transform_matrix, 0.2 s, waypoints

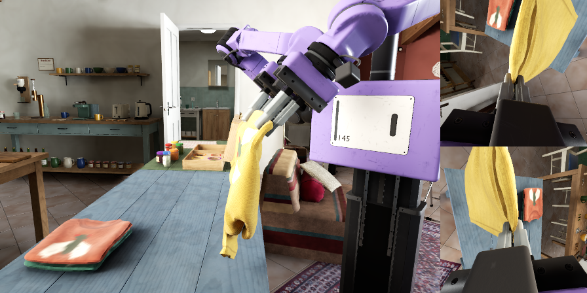R 478 -135 1137, 57 -31 -76, 58 -50 64, 7. L 566 -33 1140, 39 -52 -76, -58 51 -64, 7. Base. Camera 980 263 1197, -70 -69 -19, -70 71 0
right matrix: 0.580 0.582 0.570 0.478 0.808 -0.499 -0.313 -0.135 0.102 0.642 -0.760 1.137; gripper: 0.007
left matrix: -0.719 -0.577 0.388 0.566 -0.687 0.505 -0.522 -0.033 0.105 -0.642 -0.760 1.140; gripper: 0.007
base: 0.000 0.000 0.000

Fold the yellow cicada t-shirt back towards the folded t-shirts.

right matrix: 0.581 0.581 0.570 0.477 0.807 -0.501 -0.312 -0.135 0.104 0.641 -0.760 1.138; gripper: 0.006
left matrix: -0.725 -0.573 0.382 0.566 -0.681 0.511 -0.525 -0.033 0.106 -0.641 -0.760 1.140; gripper: 0.005
base: 0.005 0.000 -0.127
